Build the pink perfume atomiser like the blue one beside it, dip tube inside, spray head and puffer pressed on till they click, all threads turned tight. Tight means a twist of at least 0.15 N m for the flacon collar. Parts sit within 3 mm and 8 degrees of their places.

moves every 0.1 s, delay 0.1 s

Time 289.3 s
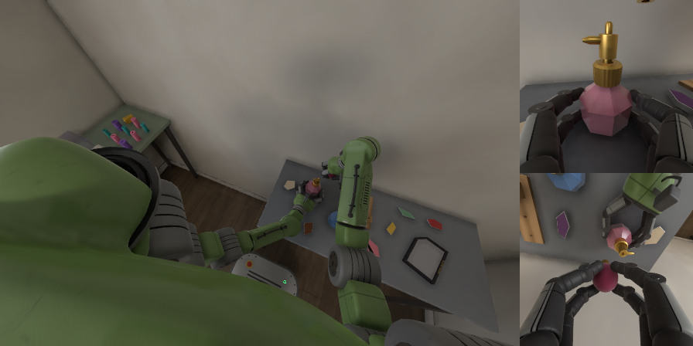C558 R569657351504595530401500511009t521489643i518514645m482514645r482483646e554623260 L564698352556522580582500443060t518539646i518462646m482461646r482537646e471643272

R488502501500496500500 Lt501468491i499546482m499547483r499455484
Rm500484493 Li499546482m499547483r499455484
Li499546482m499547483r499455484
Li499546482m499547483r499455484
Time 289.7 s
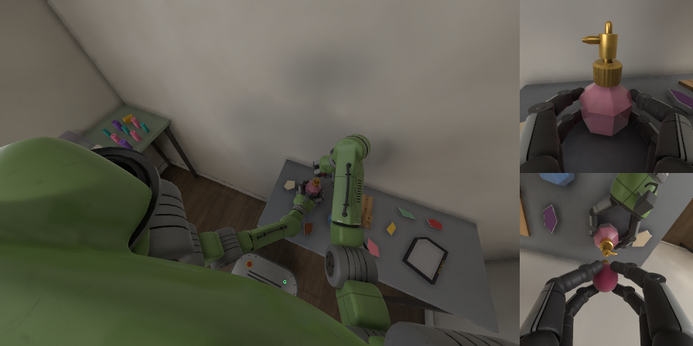C558 R564658352502595531400500506009t521489643i518513645m482514645r482483646e553623260 L564698352556522580582500443060t519539646i518462646m482461646r482537646e471643272

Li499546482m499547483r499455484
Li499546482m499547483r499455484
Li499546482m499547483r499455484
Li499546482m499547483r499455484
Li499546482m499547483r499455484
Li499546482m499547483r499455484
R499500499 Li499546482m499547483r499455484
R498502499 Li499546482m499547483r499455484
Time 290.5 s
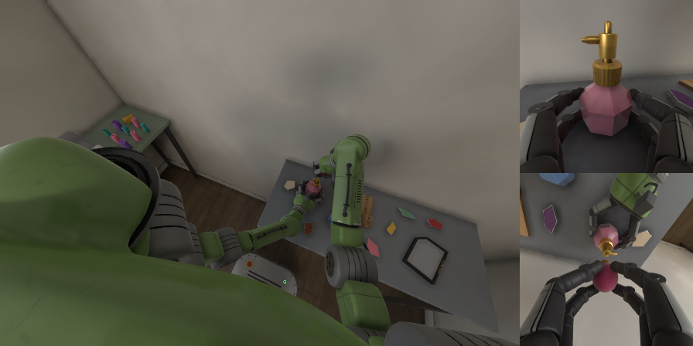C558 R564658352502595531400500506009t521489643i518513645m482514645r482483646e553623260 L564698352556522580582500443060t519539646i518462646m482461646r482537646e471643272

R497505499 Li499546482m499547483r499455484
R497509499
R498513499
R499511499
